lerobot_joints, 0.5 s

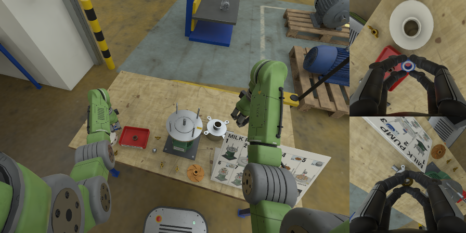R joints 4 -15 88 41 116 152 -12, 504 -230 1064, 0 0 -100, -56 83 0, 0, tips 20 -2 146, 18 6 147, -18 0 144, -18 -7 147. L joints 22 17 29 41 147 105 -21, 543 386 841, 0 0 -100, 82 57 0, 4, tips 19 11 144, 18 -9 144, -18 -9 144, -18 11 145. Torso joints 813. Base. Head 6 56. Camera 107 8 1647, 56 5 -83, 10 -100 0
{"right_j1.pos": 4.5, "right_j2.pos": -15.0, "right_j3.pos": 88.4, "right_j4.pos": 41.2, "right_j5.pos": 116.0, "right_j6.pos": 152.5, "right_j7.pos": -12.2, "right_grip.pos": 0, "right_thumb_x.pos": 19.6, "right_thumb_y.pos": -2.4, "right_thumb_z.pos": 146.3, "right_index_x.pos": 18.4, "right_index_y.pos": 5.6, "right_index_z.pos": 147.1, "right_middle_x.pos": -18.4, "right_middle_y.pos": -0.3, "right_middle_z.pos": 144.5, "right_ring_x.pos": -18.4, "right_ring_y.pos": -6.5, "right_ring_z.pos": 146.9, "left_j1.pos": 22.3, "left_j2.pos": 16.6, "left_j3.pos": 29.4, "left_j4.pos": 41.0, "left_j5.pos": 147.0, "left_j6.pos": 105.1, "left_j7.pos": -20.9, "left_grip.pos": 3, "left_thumb_x.pos": 18.8, "left_thumb_y.pos": 10.8, "left_thumb_z.pos": 144.3, "left_index_x.pos": 18.4, "left_index_y.pos": -9.1, "left_index_z.pos": 144.1, "left_middle_x.pos": -18.4, "left_middle_y.pos": -9.1, "left_middle_z.pos": 144.0, "left_ring_x.pos": -18.4, "left_ring_y.pos": 10.6, "left_ring_z.pos": 144.9, "t1.pos": 812.8, "forward.pos": 0.0, "left.pos": 0.0, "turn_left.pos": 0.0, "pan.pos": 5.5, "tilt.pos": 55.9}

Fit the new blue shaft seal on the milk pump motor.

{"right_j1.pos": 4.5, "right_j2.pos": -15.2, "right_j3.pos": 88.6, "right_j4.pos": 41.3, "right_j5.pos": 115.9, "right_j6.pos": 152.6, "right_j7.pos": -12.2, "right_grip.pos": 0, "right_thumb_x.pos": 18.0, "right_thumb_y.pos": 0.6, "right_thumb_z.pos": 145.1, "right_index_x.pos": 18.4, "right_index_y.pos": -1.4, "right_index_z.pos": 144.0, "right_middle_x.pos": -18.4, "right_middle_y.pos": -2.1, "right_middle_z.pos": 144.1, "right_ring_x.pos": -18.4, "right_ring_y.pos": -1.8, "right_ring_z.pos": 144.7, "left_j1.pos": 22.3, "left_j2.pos": 16.5, "left_j3.pos": 29.5, "left_j4.pos": 41.0, "left_j5.pos": 146.9, "left_j6.pos": 105.2, "left_j7.pos": -21.0, "left_grip.pos": 0, "left_thumb_x.pos": 18.8, "left_thumb_y.pos": 6.4, "left_thumb_z.pos": 142.0, "left_index_x.pos": 18.4, "left_index_y.pos": -0.1, "left_index_z.pos": 140.0, "left_middle_x.pos": -18.4, "left_middle_y.pos": -0.7, "left_middle_z.pos": 140.1, "left_ring_x.pos": -18.4, "left_ring_y.pos": 0.6, "left_ring_z.pos": 140.9, "t1.pos": 812.8, "forward.pos": -0.1, "left.pos": 0.2, "turn_left.pos": 0.0, "pan.pos": 5.5, "tilt.pos": 55.9}
